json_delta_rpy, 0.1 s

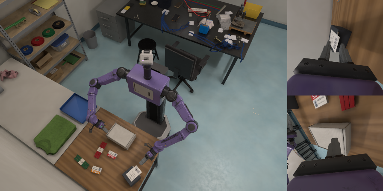R 523 -171 133, -6 54 -84, 0 -84 -54, 0. L 598 252 104, 88 -33 -33, -33 7 -94, 30. Base. Camera 901 524 1800, -45 -30 -84, -51 86 -4

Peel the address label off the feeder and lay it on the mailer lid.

{"right": {"grip": 0.03}, "left": {"position": {"x": 1.2, "y": 1.0, "z": -0.9}, "rotation": {"roll": 0.0, "pitch": -0.1, "yaw": 0.2}}}
